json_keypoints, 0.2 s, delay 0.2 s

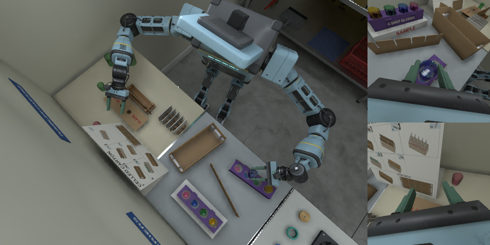R 611 -405 990, 78 18 -59, 23 -97 0, 68. L 547 397 944, 36 -72 -60, -90 -44 -1, 43. Base. Camera 801 128 2054, -28 -15 -95, -49 87 0
{"right": {"points": [516.5, -427.4, 1060.9, 600.6, -362.5, 989.6, 620.6, -448.4, 989.6]}, "left": {"points": [504.0, 483.7, 1016.2, 518.6, 383.7, 944.3, 574.8, 411.3, 944.7]}, "base": [0.0, 0.0, 0.000]}

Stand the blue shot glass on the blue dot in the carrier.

{"right": {"points": [516.2, -427.3, 1061.1, 600.2, -362.3, 989.9, 620.2, -448.3, 989.9]}, "left": {"points": [505.3, 479.0, 973.9, 523.8, 380.7, 902.0, 572.9, 404.9, 902.4]}}
